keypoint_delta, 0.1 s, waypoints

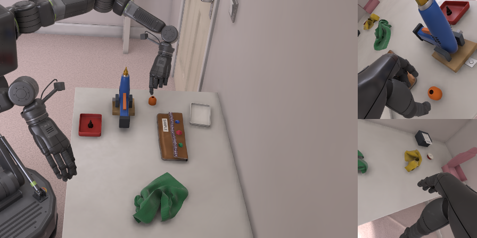R -204 1014 917, 0 100 0, 78 0 -63, 96, tips 15 -12 123, 21 106 124, 4 106 125, -13 107 122, -28 104 102. L 59 1227 1563, -1 100 0, 24 0 97, 38, tips 15 -10 124, 15 -83 125, 6 -44 74, -10 -40 66, -22 -39 60. Base. Camera 1316, 9 66 74, 99 -13 0

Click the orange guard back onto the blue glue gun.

R500500500500501499500500499 L499530499499500501503500500t501499500i500500500m500500500r500500500l500500500 B500500500
